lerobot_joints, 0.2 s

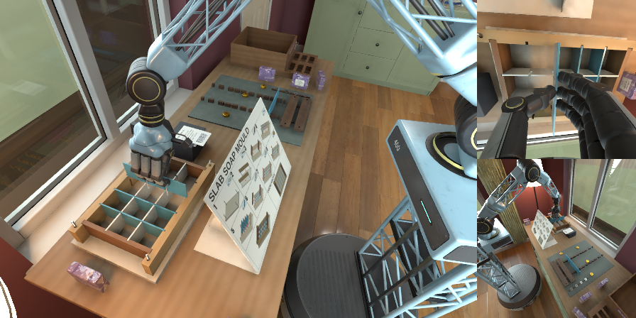R joints 20 51 30 92 -25 42 -57, 800 32 141, 3 12 -99, 25 96 12, 0, tips 0 -12 175, 30 9 178, 0 9 177, -30 9 178. Torso joints 603. Base. Camera 549 500 726, 4 -70 -72, -99 -12 6
{"j1.pos": 20.5, "j2.pos": 51.1, "j3.pos": 30.4, "j4.pos": 91.6, "j5.pos": -25.0, "j6.pos": 42.4, "j7.pos": -57.2, "grip.pos": 0, "thumb_x.pos": 0.0, "thumb_y.pos": -12.3, "thumb_z.pos": 174.6, "index_x.pos": 30.3, "index_y.pos": 8.7, "index_z.pos": 177.6, "middle_x.pos": 0.0, "middle_y.pos": 8.8, "middle_z.pos": 177.2, "ring_x.pos": -30.3, "ring_y.pos": 8.7, "ring_z.pos": 177.6, "t1.pos": 603.0, "forward.pos": 0.0, "left.pos": 0.0, "turn_left.pos": 0.0}

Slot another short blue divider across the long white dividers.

{"j1.pos": 20.3, "j2.pos": 51.6, "j3.pos": 30.1, "j4.pos": 91.6, "j5.pos": -25.2, "j6.pos": 41.9, "j7.pos": -57.1, "grip.pos": 0, "thumb_x.pos": 0.0, "thumb_y.pos": 11.8, "thumb_z.pos": 161.6, "index_x.pos": 30.3, "index_y.pos": -5.2, "index_z.pos": 171.0, "middle_x.pos": 0.0, "middle_y.pos": -4.0, "middle_z.pos": 171.4, "ring_x.pos": -30.3, "ring_y.pos": -5.8, "ring_z.pos": 171.1, "t1.pos": 603.0, "forward.pos": 0.0, "left.pos": 0.0, "turn_left.pos": 0.0}
